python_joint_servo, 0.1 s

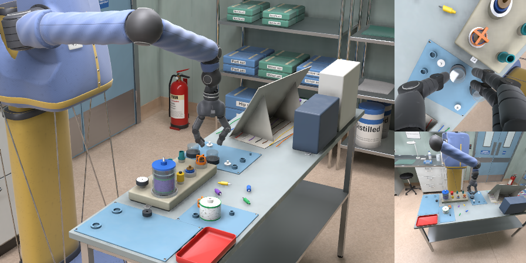R joints 100 6 -114 102 -65 5 -26, 663 131 70, 0 0 -100, -86 -51 0, 46, tips 0 -35 176, 15 34 177, -15 34 178. Torso joints 805. Base. Camera 1767 -1875 1052, -46 80 -38, 86 50 0
arm.servo_j([1.749, 0.103, -1.996, 1.774, -1.140, 0.089, -0.448])
arm.gripper.move(0.046)
arm.move_thumb(0.000, -0.035, 0.176)
arm.move_index(0.015, 0.034, 0.177)
arm.move_middle(-0.015, 0.034, 0.178)
torso.move(0.805)
base.move(0.000, 0.000, 0.000)

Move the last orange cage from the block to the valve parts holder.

arm.servo_j([1.765, 0.199, -1.980, 1.823, -1.168, 0.090, -0.211])
arm.gripper.move(0.038)
arm.move_thumb(0.000, -0.031, 0.176)
arm.move_index(0.015, 0.030, 0.177)
arm.move_middle(-0.015, 0.030, 0.178)
